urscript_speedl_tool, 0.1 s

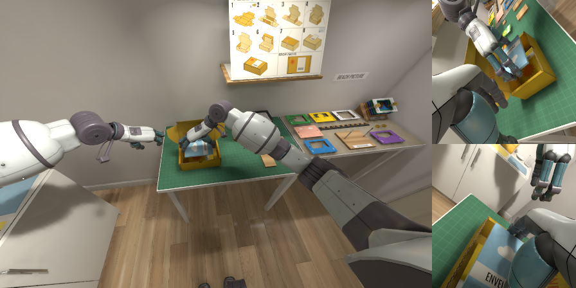R -93 585 486, -1 99 10, -99 1 -14, 119, tips 21 -22 147, 30 138 149, 6 137 150. L -312 513 448, -16 91 39, -91 1 -40, 54, tips 21 -21 153, 30 -95 155, 6 -95 155. Base. Head -9 49. Camera 685, 0 75 66, 100 0 0

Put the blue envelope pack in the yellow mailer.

speedl(in_tool([-0.003, -0.003, 0.096, 0.00, 0.00, -0.10]), a=5) # right
rq_move(0) # right
set_thumb([0.000, 0.000, 0.000]) # right
set_index([0.000, 0.000, 0.000]) # right
set_middle([0.000, 0.000, 0.000]) # right
speedl(in_tool([0.000, 0.000, 0.000, 0.00, 0.00, 0.00]), a=5) # left
rq_move(140) # left
set_thumb([0.000, 0.000, 0.000]) # left
set_index([0.000, 0.000, 0.000]) # left
set_middle([0.000, 0.000, 0.000]) # left
set_base([0.000, 0.000, 0.00])
set_head([0.00, 0.00])
